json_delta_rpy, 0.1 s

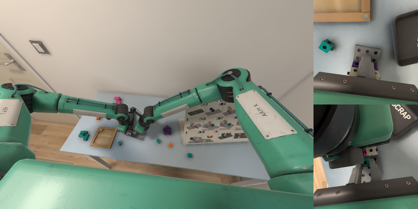R 446 179 827, -4 49 -87, 96 -21 -16, 19. L 455 231 802, 1 1 -100, 98 -21 1, 0. Base. Head 6 50. Camera 131 10 1485, 64 7 -77, 11 -99 0

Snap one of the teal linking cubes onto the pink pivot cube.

{"right": {"grip": 0.00}}
